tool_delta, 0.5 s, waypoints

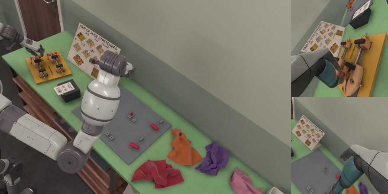R -11 844 836, 0 100 0, 46 0 89, 119, tips 21 -14 152, 30 130 154, 6 130 155. L -634 1219 1431, 7 94 35, -100 7 0, 7, tips 21 -39 153, 23 -78 155, 9 -54 93. Base. Camera 1303, 9 74 67, 99 -13 0

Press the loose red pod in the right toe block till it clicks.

R500500500 L498499493500500500499t500500501i500502500m500500500 B500500500
